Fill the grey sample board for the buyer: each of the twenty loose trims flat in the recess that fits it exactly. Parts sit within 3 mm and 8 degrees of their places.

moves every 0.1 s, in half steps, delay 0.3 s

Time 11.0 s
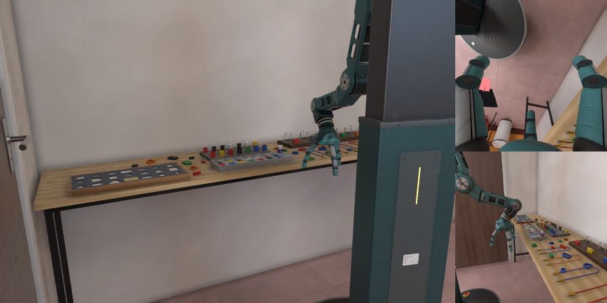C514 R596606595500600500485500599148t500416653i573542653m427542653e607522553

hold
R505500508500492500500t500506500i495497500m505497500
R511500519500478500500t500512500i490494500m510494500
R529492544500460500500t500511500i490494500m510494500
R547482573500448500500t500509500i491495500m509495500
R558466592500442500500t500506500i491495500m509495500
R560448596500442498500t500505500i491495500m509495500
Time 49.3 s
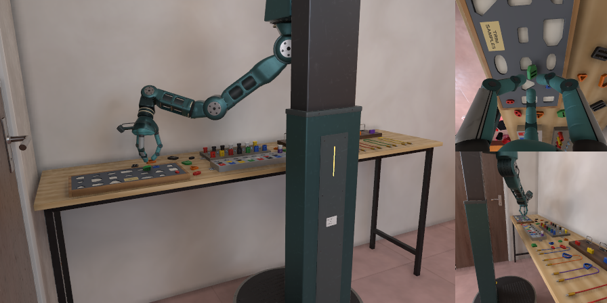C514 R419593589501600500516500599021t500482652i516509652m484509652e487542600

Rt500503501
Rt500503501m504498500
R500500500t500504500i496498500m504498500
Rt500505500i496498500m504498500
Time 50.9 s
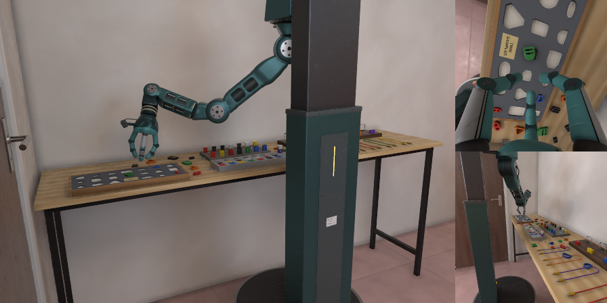C514 R416587587468595499475493597035t500474653i522513653m478513653e493550599

R498494496531446544500
R498496496537448542500
R496496494543450537500
R493498492548450533500
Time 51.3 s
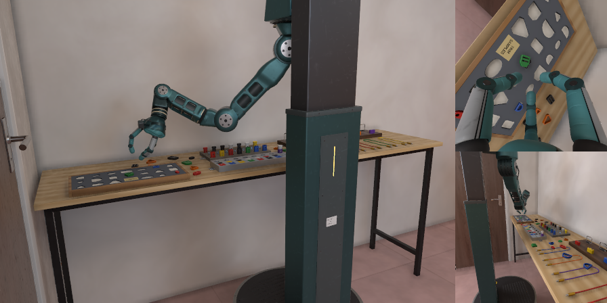C514 R415585586440580497447463576036t500474653i523513653m477513653e501558597

R492498495552450527500
R492498495555450518500
R494498494557452512500
R491498493559452506500
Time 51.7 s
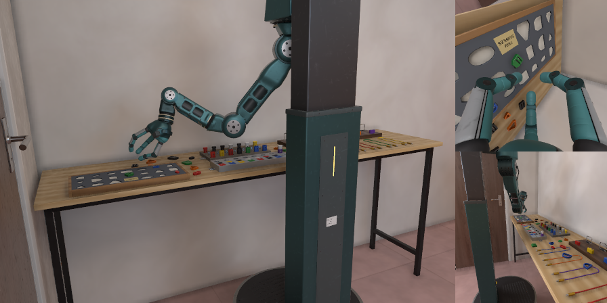C514 R413584585424564496439430537036t500474653i523513653m477513653e506563593

R491498493560452500500
R492498495560452494500
R492500495557452486500
R490498495555450480500
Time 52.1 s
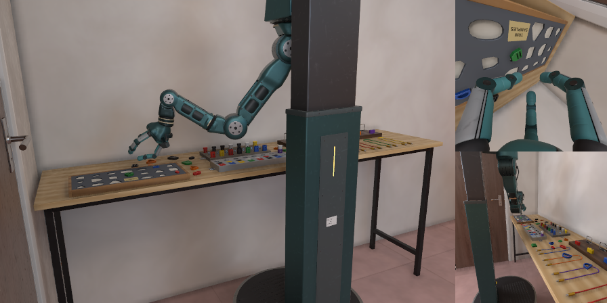C514 R412583583422562495439422484036t500474653i523513653m477513653e506562588

R490498495553450477500
R490498495548448475500
R491498493546446473500
R492498495542444471500
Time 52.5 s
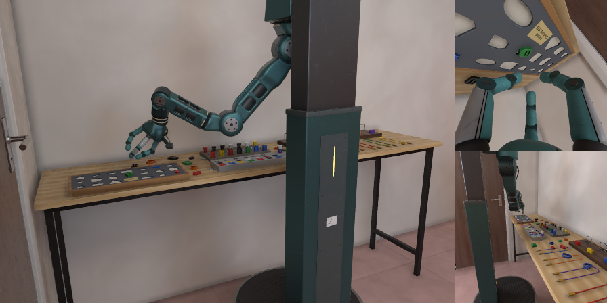C514 R410584583432573495446445436036t500474653i523513653m477513653e500557584

R490498495538442469500
R490498495536440468500
R490498495532438468500
R490500495528436468500
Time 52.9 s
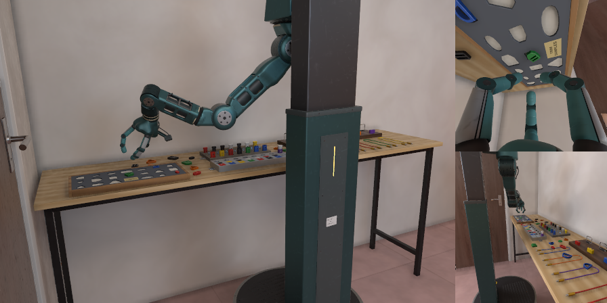C514 R408584581451587496471479407036t500474653i523513653m477513653e493550580

R490500495524434466500
R492500495518434467500
R490500495514434467500
R492502497510442471500
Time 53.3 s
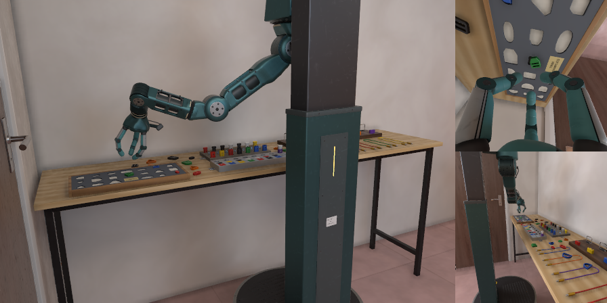C514 R407584580475597498514501401036t500474653i523513653m477513653e487541578

R492502497507454478500
R496502498503470484500
hold
R500500500500496500500
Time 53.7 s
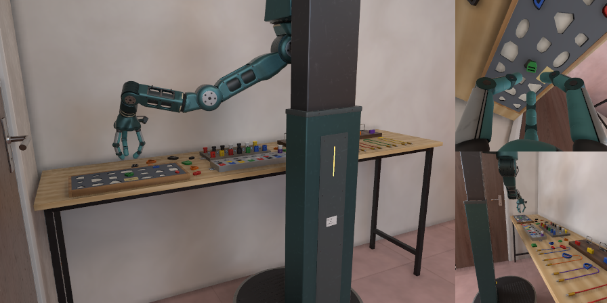C514 R406584579497600500553501415036t500474653i523513653m477513653e481532577

hold
hold
hold
R500504500
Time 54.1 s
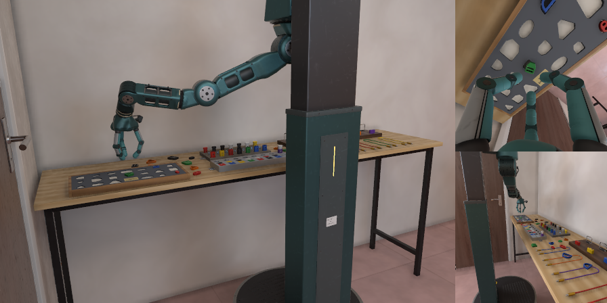C514 R405585579500600500558500419036t500474653i523513653m477513653e481530578

R500518500e498516500
R500534502e498532500
R500544502e500542500
R500540500e500540500
R500530500e500534500
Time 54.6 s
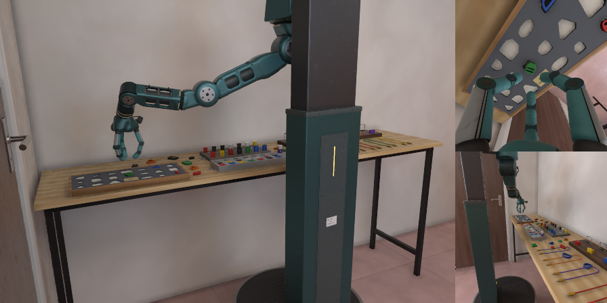C514 R405587579500600500558500419036t500474653i523513653m477513653e481533578

Re498518500
hold
hold
hold
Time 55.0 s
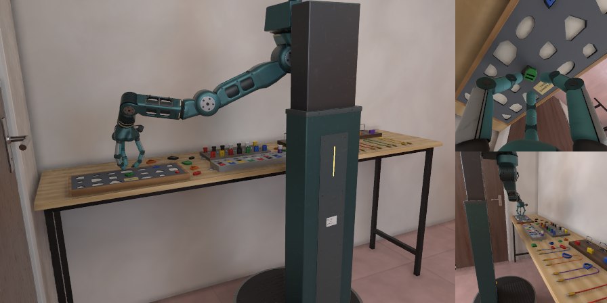C514 R405595579500600500558500419036t500474653i523513653m477513653e481540578

hold
R500522500
R500538498
R502540500
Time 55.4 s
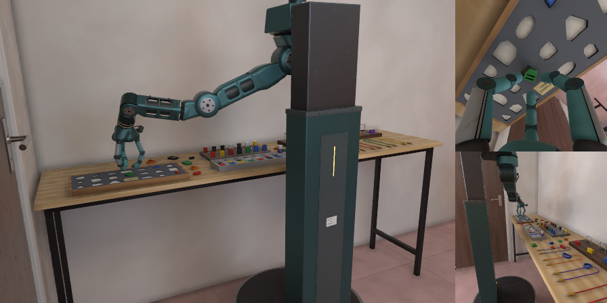C514 R405594579500600500558500419036t500474653i523513653m477513653e481540578

R500526500500500500500
R500514500
hold
R500504500
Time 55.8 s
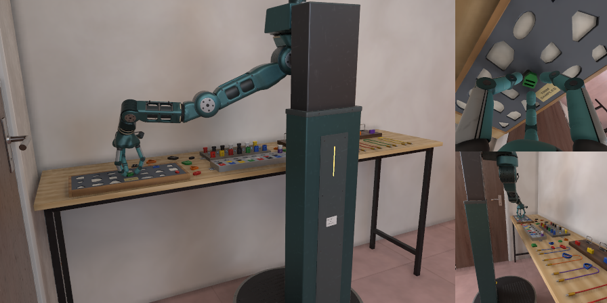C514 R405601579500600500558500419036t500474653i523513653m477513653e481539578

hold
Rt500503500i498499500m503499500
Rt500505500i496498500m504497500
Rt500505500
Rt500505500i496498500m504497500
Rt500505500i496498500m504497500
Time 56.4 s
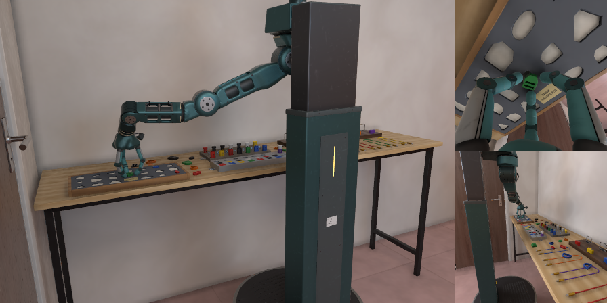C514 R405601579500600500558500419032t500476653i522513652m479512653e480539577

Rt500505500i496498500m504497500
Rt500502499i498499499m502499499
hold
hold
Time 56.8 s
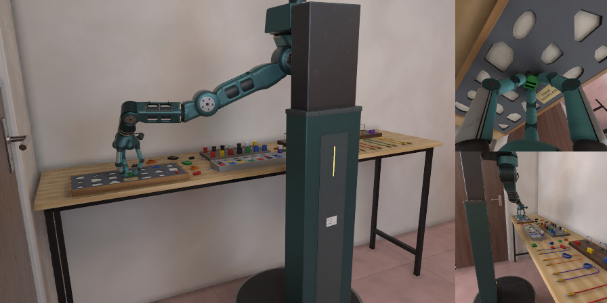C514 R405601579499600500558500419025t500480653i519511653m482510653e480539577

R502500500t500501499
R502492500
R502480502500508504500
R502470502499518512500
R508472503495538520500
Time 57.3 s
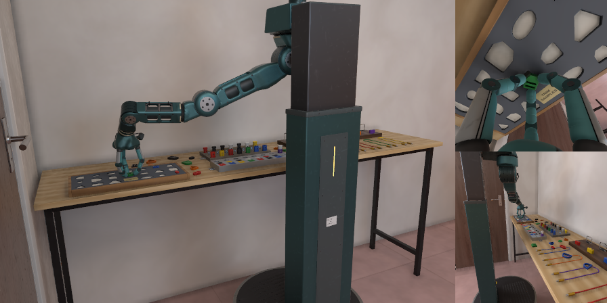C514 R405601579500600500558500419025t500480652i519511652m482510652e480539577

R512480505490556529500
R512488507486566533500
R512492505482568535500
R512494505476568536500
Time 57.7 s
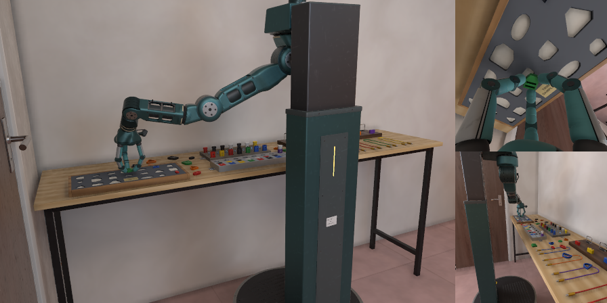C514 R406596580489599499541503409025t500480652i519511652m482510652e485547578

R512498505472568534500
R512498507468566532500
R510498507464564532500
R510500507460560533500
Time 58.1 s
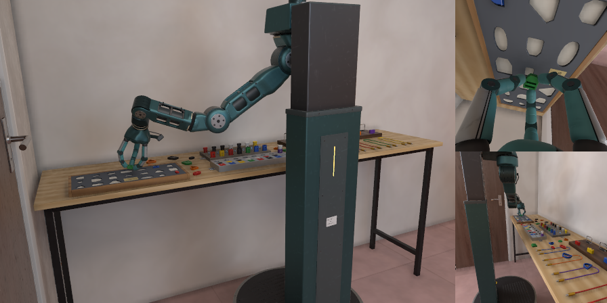C514 R408594581463593496494494400025t500480652i519511652m482510652e492557579

R510500507456558531500
R512500507452556529500
R512500507450554527500
R510502507445554524500
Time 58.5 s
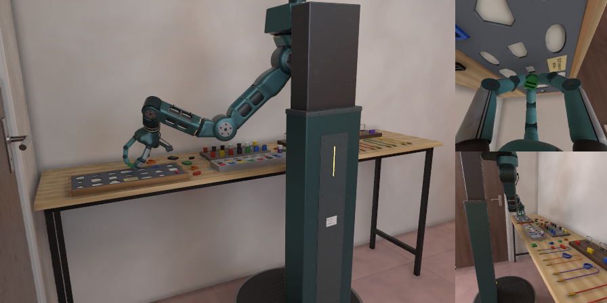C514 R410594582440580495457463418025t500480652i519511652m482510652e498565582

R510502507443552520500
R510502507441552512500
R510500507438550506500
R509500509438550500500
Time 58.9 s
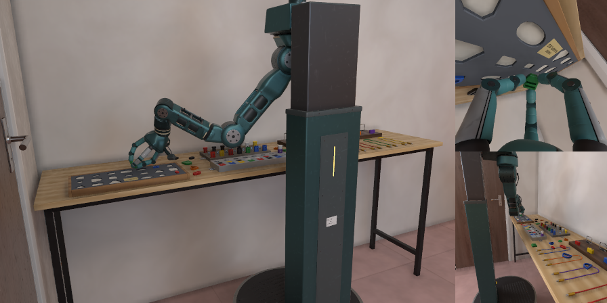C514 R411594583424565495442430459025t500480652i519511652m482510652e505572587

R509500509437550494500
R509500507439550486500
R508498505441550480500
R506498506444552474500
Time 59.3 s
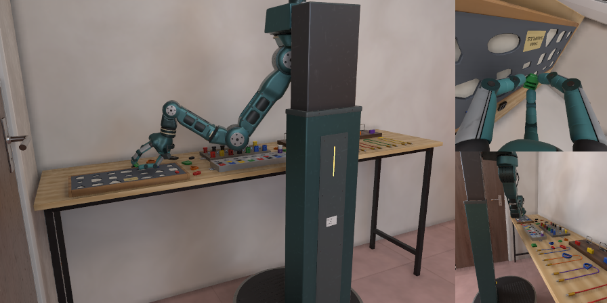C514 R413594585421561497439422514025t500480652i519511652m482510652e508574592

R506498506450552467500
R506498506457552459500
R504498506463550452500
R502500506472548444500
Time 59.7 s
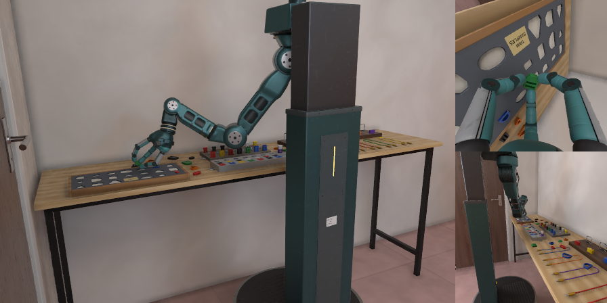C514 R415594586430571498444447564025t500480652i519511652m482510652e505571596

R500500506480544439500
R498500504488538439500
R498500502494532442500
R498500500499522454500
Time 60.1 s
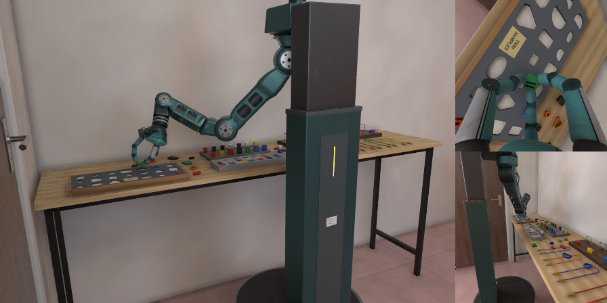C514 R417594587459591499460484590025t500480652i519511652m482510652e493560599

R500502500500514468500
R502502502501508484500
R502500502500502494500
hold
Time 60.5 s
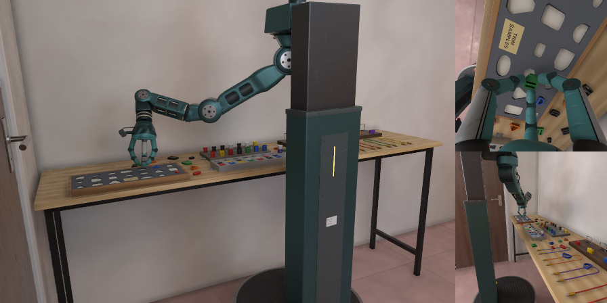C514 R417594588495600500476499597025t500480652i519511652m482510652e481542599

hold
R500518498500504502500
R500532498500508502500
R502534498
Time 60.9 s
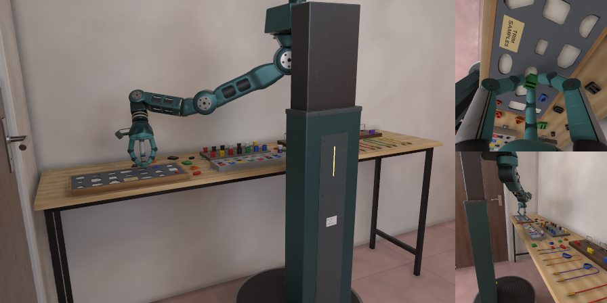C514 R418594588500600500478500598025t500480652i519511652m482510652e480540599

R502524500
R500516500
R500508500
R500502500500502500500
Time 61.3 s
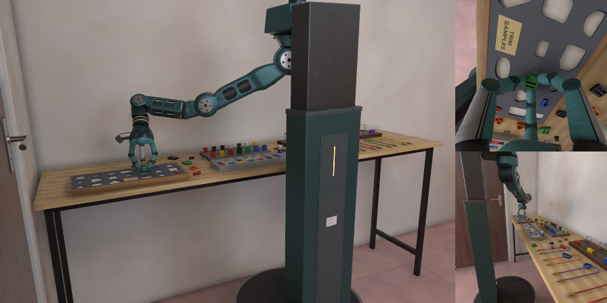C514 R418600587500600500482500598025t500480652i519511652m482510652e481543599

R500502500
hold
hold
Rt500501500m501500500
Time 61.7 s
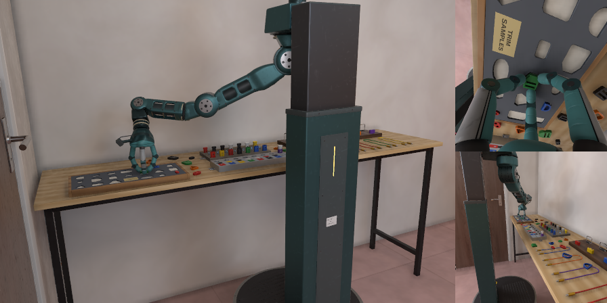C514 R418601587500600500482500598025t500480652i519511652m482510652e481543599

Ri499500500
Rt500499500i501500500m499500500
Rt500498500i501501500m499501500
Rt500497500i502501500m498501500
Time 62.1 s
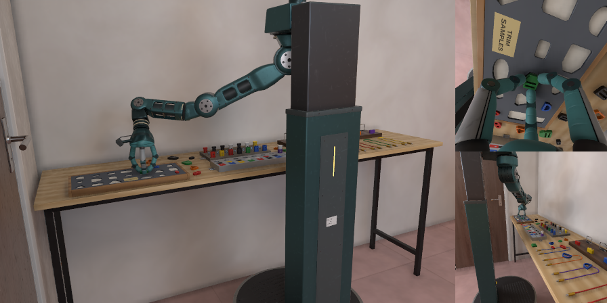C514 R418601587500600500483500598025t500480652i519511652m482510652e481543599

R500500500t500497500i503502500m497502500
hold
Rt500498500
Rt500499500
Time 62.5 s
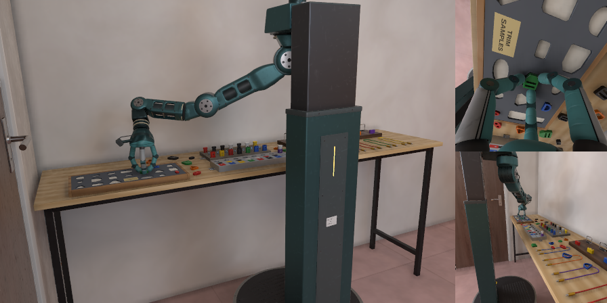C514 R418602587500600500483500598029t500478652i521512652m481511652e481543599

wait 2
R500496500
R500482500e498480500
R500466500i499499500e498460500
R500454500t500499500e498450500
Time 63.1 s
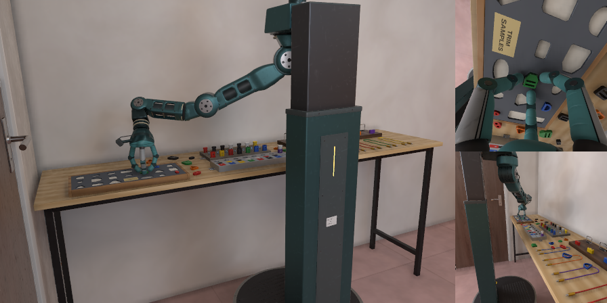C514 R418601587500600500483500598033t500476652i523513652m479512652e481543599

R502458500e498456500
R502470500e496472500
R500488500
hold
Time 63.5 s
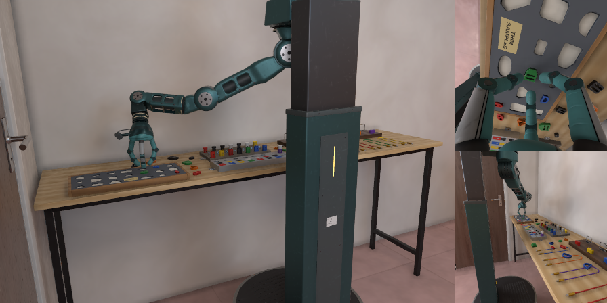C514 R418593587500600500483500598033t500475652i522513652m479512652e481534599

hold
hold
R507498514500504502500
R518498531500508504500
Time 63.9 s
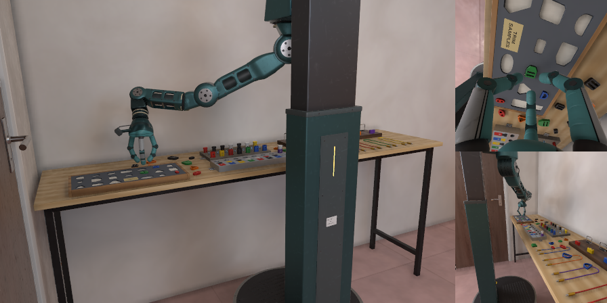C514 R418592587500600500483500598033t500475652i522513652m479512652e481533599

R534502556501518510500
R545502575501526514500
R560502598499532516500
R568498614499538516500
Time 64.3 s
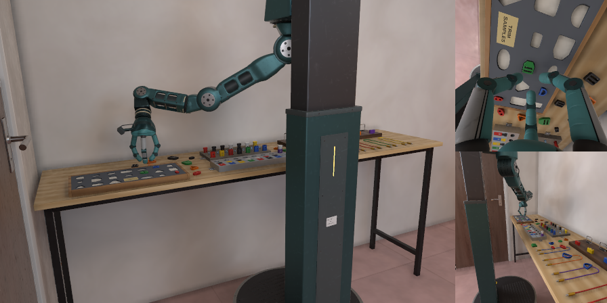C514 R421591593496600500489499599033t500475652i522513652m479512652e486541602

R572500622501544512500
R572500624500546506500
R570500624500546502500
R570500622498546500500
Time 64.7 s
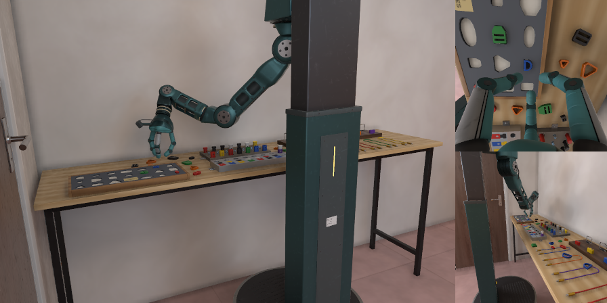C514 R434592616485599502516500599033t500475652i522513652m479512652e503558611

R568506622495546492500
R566514620491546483500
R552530597491538481500
R534546564491526483500
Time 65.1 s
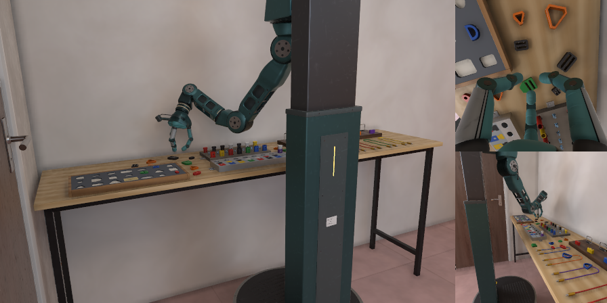C514 R449592641487599505547502588033t500475652i522513652m479512652e515563621

R516540533495514488500
R505518512
hold
R500500498
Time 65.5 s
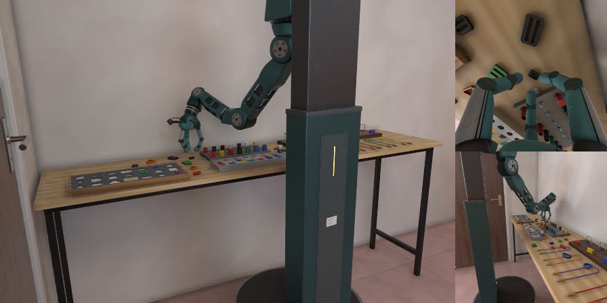C514 R457599656500600499564501576033t500475652i522513652m479512652e517560628

hold
R500514500
R500532500
R500538498
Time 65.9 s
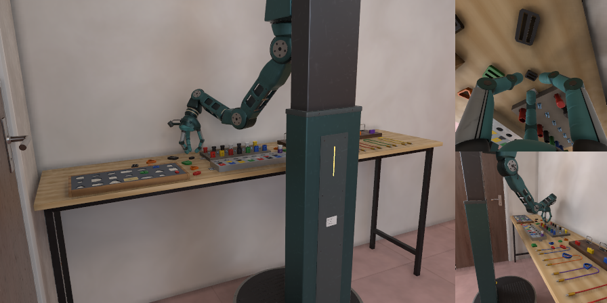C514 R457600656500600500565500576033t500475652i522513652m479512652e517560628

R500530500
R500516500
hold
hold
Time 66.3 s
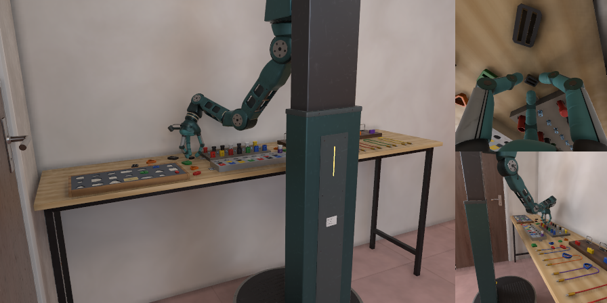C514 R457606656500600500565500576033t500475652i522513652m479512652e518561627

Rt500504500i497498500m503498500
Rt500505500i496498500m504498500
Ri496498500
Rt500505500i496498500m504498500
Rt500505500i496498500m504498500
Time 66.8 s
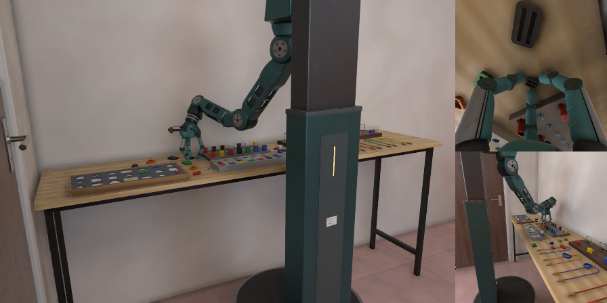C514 R457607656500600500565500576028t500478652i520511652m481511652e518562627

Rt500505500i496498500m504498500
Rt500505500i496498500m504498500
R500502500t500501499i498499499m502499499
R500500500
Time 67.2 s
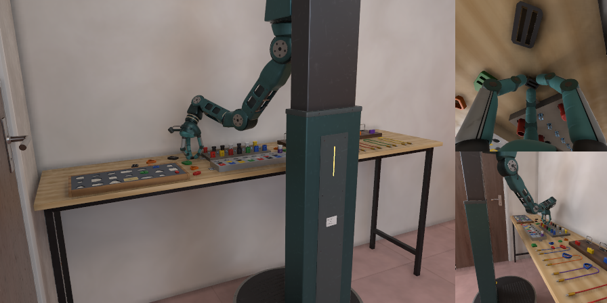C514 R457607656500600500565500576019t500483653i516509653m484509653e518562627

R500496500
R500484498
R496462496500502500500
R487446483
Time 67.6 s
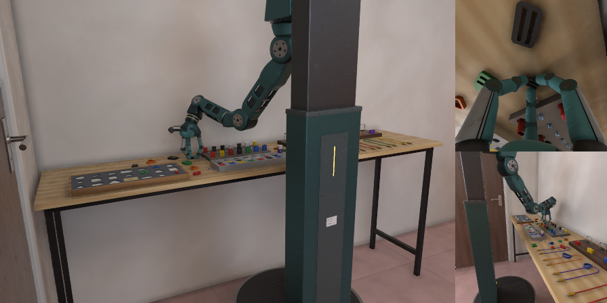C514 R457607656500600500565500576019t500484652i516509653m484509652e518562627

R465442450500506500500
R443450418500510500500
R427470397500514500500
R421490391500516500500
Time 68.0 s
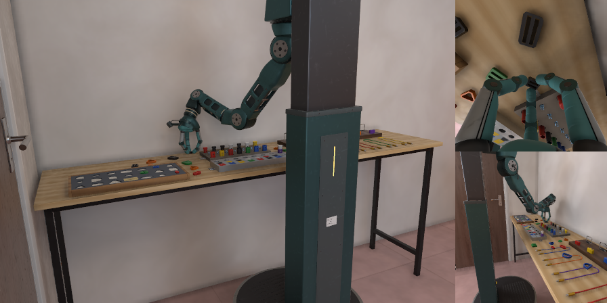C514 R454597652500600500566500575019t500484652i516509653m484509652e515560626

R421498389498518500500
R421500389498518500500
R421500389500520500500
R421500389500520502500
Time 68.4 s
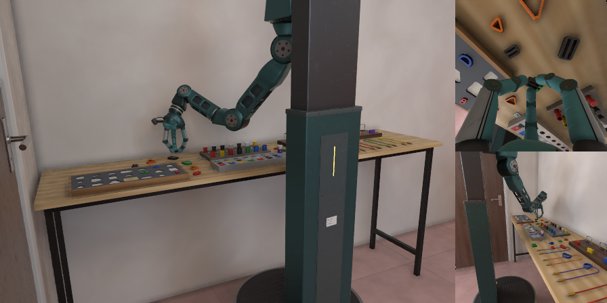C514 R438593630500600500574500567019t500484652i516509653m484509652e507559616

R421498389500520502500
R421500389500522502500i498499499
R421500391500524502500
R427502397500524502500
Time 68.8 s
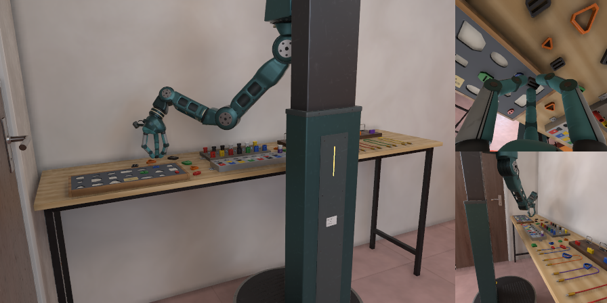C514 R422593607501600500583500556019t500484652i516509653m484509652e498555604

R440504416500520502500
R456506439500514502500i498500499
R478504471500508502500
R493500492
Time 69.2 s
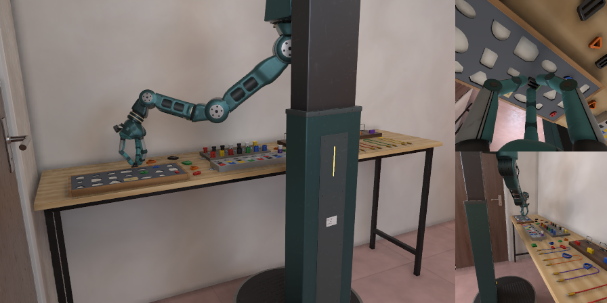C514 R407594585501600500591499542019t500484652i516509652m484509652e488545593

R500500502i498500499
Ri498500499
R500506500i498500499
R496520500i498500499
